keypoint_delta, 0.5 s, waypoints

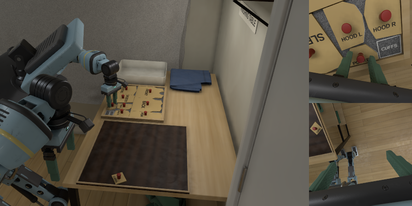R -228 513 564, 0 100 0, -7 0 -100, 110. L -209 776 1317, 0 100 -1, -57 0 -82, 35. Base. Camera 809, 2 50 86, 100 -3 0

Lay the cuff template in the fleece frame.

R499500501501500498501500498 L510458441500501501501500500 B501499500
